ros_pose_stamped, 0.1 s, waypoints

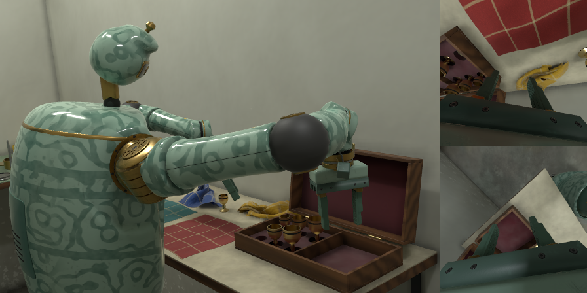R 465 -327 173, 1 -2 -100, -95 32 -2, 60. L 482 177 113, 38 -18 -91, 43 90 0, 56. Base. Camera -231 -1178 586, 44 87 -21, 88 -46 -8
right_pose: {position: {x: 0.4647, y: -0.3269, z: 0.1734}, orientation: {x: 0.582, y: -0.813, z: 0.012, w: 0.000}}
right_gripper: {position: 0.0600}
left_pose: {position: {x: 0.4821, y: 0.1772, z: 0.1126}, orientation: {x: 0.216, y: 0.952, z: -0.049, w: 0.212}}
left_gripper: {position: 0.0555}
base: {forward: 0.0000, left: 0.0000, turn_left: 0.000}

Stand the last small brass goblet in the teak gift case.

right_pose: {position: {x: 0.4654, y: -0.3269, z: 0.1736}, orientation: {x: 0.582, y: -0.813, z: 0.013, w: -0.001}}
left_pose: {position: {x: 0.4887, y: 0.2409, z: 0.1104}, orientation: {x: 0.151, y: 0.965, z: -0.032, w: 0.214}}
base: {forward: -0.0001, left: -0.0003, turn_left: 0.000}
